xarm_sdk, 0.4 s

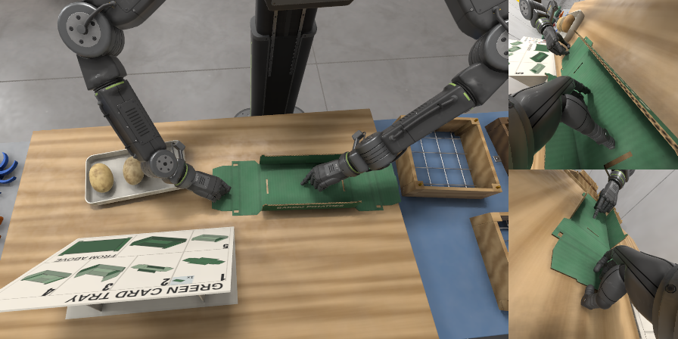R 441 -283 -1, 5 13 -99, 33 93 14, 16, tips 13 19 90, 14 59 91, 5 36 62, -8 34 56, -18 33 50. L 454 23 12, 11 6 -99, 5 100 6, 62, tips 13 11 103, 13 -91 103, 5 -36 63, -8 -34 56, -18 -33 50. Base. Camera 685 -216 745, -37 6 -93, 12 99 2
right.set_servo_cartesian([441.0, -282.9, -0.9, 172.2, 0.3, 160.3])
right.set_gripper_position(166)
right.move_thumb(13.1, 19.2, 89.6)
right.move_index(14.0, 58.9, 91.3)
right.move_middle(5.0, 36.3, 62.3)
right.move_ring(-8.3, 33.7, 55.6)
right.move_little(-17.9, 32.7, 50.2)
left.set_servo_cartesian([454.1, 23.1, 12.2, 176.5, 6.2, 176.8])
left.set_gripper_position(657)
left.move_thumb(12.8, 11.1, 103.1)
left.move_index(12.5, -91.2, 102.8)
left.move_middle(5.4, -36.4, 62.8)
left.move_ring(-8.5, -33.7, 56.0)
left.move_little(-17.9, -32.7, 50.3)
base.move(0.0, 0.0, 0.0)

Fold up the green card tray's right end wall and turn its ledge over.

right.set_servo_cartesian([442.1, -279.4, -3.1, 172.0, 0.1, 160.3])
right.set_gripper_position(149)
right.move_thumb(15.0, 20.8, 91.3)
right.move_index(13.3, 59.4, 91.5)
right.move_middle(5.0, 37.1, 62.5)
right.move_ring(-8.1, 33.8, 55.7)
right.move_little(-17.2, 32.7, 50.3)
left.set_servo_cartesian([454.7, 24.4, 4.0, 174.8, 5.9, 176.6])
left.set_gripper_position(633)
left.move_thumb(12.9, 11.1, 103.1)
left.move_index(14.8, -89.4, 102.8)
left.move_middle(5.4, -36.4, 62.7)
left.move_ring(-8.5, -33.9, 55.9)
left.move_little(-17.7, -32.7, 50.3)
base.move(0.1, 0.0, 0.0)
